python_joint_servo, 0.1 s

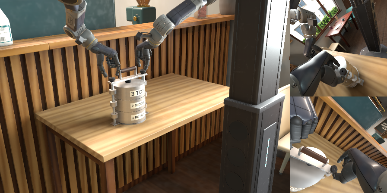R joints 29 70 -121 100 16 -73 108, 484 -90 236, 12 -2 -99, 98 -12 13, 19, tips 15 23 124, 15 71 126, 6 43 74, -10 40 66, -22 39 59. L joints 16 78 -122 42 -30 78 59, 489 84 235, -8 -9 -99, 64 76 -12, 19, tips 15 -23 125, 15 -71 126, 6 -43 74, -10 -40 64, -22 -39 59. Torso joints 798. Base. Camera -528 814 579, 70 -63 -34, -68 -74 -2
right.servo_j([0.498, 1.227, -2.113, 1.740, 0.274, -1.269, 1.882])
right.gripper.move(0.019)
right.move_thumb(0.015, 0.023, 0.124)
right.move_index(0.015, 0.071, 0.126)
right.move_middle(0.006, 0.043, 0.074)
right.move_ring(-0.010, 0.040, 0.066)
right.move_little(-0.022, 0.039, 0.059)
left.servo_j([0.272, 1.360, -2.137, 0.730, -0.524, 1.353, 1.026])
left.gripper.move(0.019)
left.move_thumb(0.015, -0.023, 0.125)
left.move_index(0.015, -0.071, 0.126)
left.move_middle(0.006, -0.043, 0.074)
left.move_ring(-0.010, -0.040, 0.064)
left.move_little(-0.022, -0.039, 0.059)
torso.move(0.798)
base.move(0.000, 0.000, 0.000)

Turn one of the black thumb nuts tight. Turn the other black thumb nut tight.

right.servo_j([0.617, 1.368, -2.237, 1.776, 0.197, -0.831, 1.697])
right.move_thumb(0.015, 0.022, 0.124)
right.move_index(0.015, 0.070, 0.126)
right.move_ring(-0.010, 0.040, 0.065)
right.move_little(-0.021, 0.040, 0.059)
left.servo_j([0.477, 1.406, -2.155, 1.042, -0.477, 0.972, 1.311])
left.move_index(0.015, -0.070, 0.126)
left.move_ring(-0.010, -0.040, 0.066)
left.move_little(-0.021, -0.039, 0.059)
torso.move(0.799)
